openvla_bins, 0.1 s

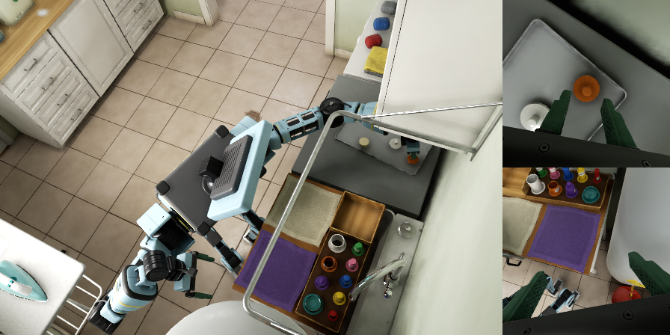R -139 364 1302, 70 35 63, 0 88 -48, 110. L 685 -67 1666, 36 48 80, -15 88 -45, 42. Base. Camera 1596, -16 -47 -87

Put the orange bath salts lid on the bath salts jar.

128 128 128 128 128 128 255 130 131 133 128 128 128 97 128 128 128
